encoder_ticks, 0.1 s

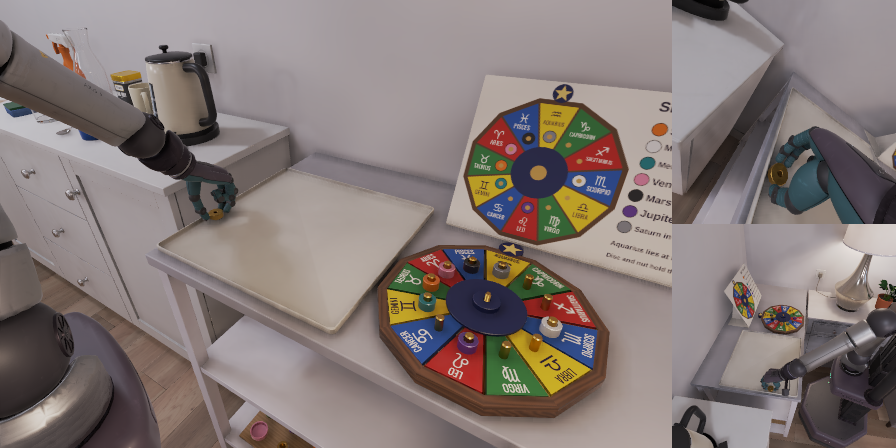R joints -75 24 -36 113 -26 19 61, 436 298 27, 0 0 -100, 99 12 0, 31, tips 15 23 125, 24 68 126, 6 70 125, -10 40 66, -22 39 60. Torso joints 470. Base. Camera 133 -420 462, 56 62 -55, 73 -69 -3
1191,2320,1642,3333,1752,2265,2745,31,15,23,125,24,68,126,6,70,125,-10,40,66,-22,39,60,470,0,0,2048

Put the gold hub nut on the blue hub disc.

1190,2327,1640,3335,1752,2258,2749,12,15,28,125,24,62,126,6,65,125,-10,40,66,-21,39,60,470,0,0,2048
